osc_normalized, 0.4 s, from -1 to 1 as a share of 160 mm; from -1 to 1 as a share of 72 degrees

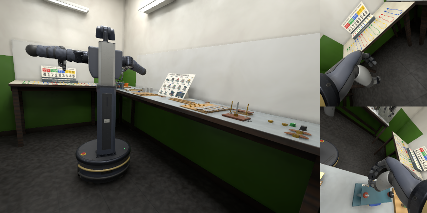R 553 -224 961, -1 2 -100, 0 100 2, 18, tips 15 30 124, 24 63 125, 6 62 125, -10 43 56, -22 42 50. L 452 393 1027, 0 0 -100, -99 -14 0, 42, tips 15 -18 125, 24 -75 125, 6 -76 125, -10 -40 66, -21 -39 59. Base. Camera -1510 121 1025, 89 -42 -19, -41 -91 8

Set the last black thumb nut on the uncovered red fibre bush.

[0.000, 0.000, -0.011, 0.000, 0.000, 0.000, 0.94, -0.008, 0.003, -0.004, 0.000, 0.000, 0.000, 0.000, 0.000, 0.000, 0.000, 0.000, 0.000, 0.000, 0.000, 0.000, 0.000, 0.000, 0.000, 0.000, 0.000, 0.000, 0.12, 0.000, 0.000, 0.000, 0.000, 0.000, 0.000, 0.000, 0.000, 0.000, 0.000, 0.000, 0.000, 0.000, 0.000, 0.000, 0.000, 0.000, 0.000]
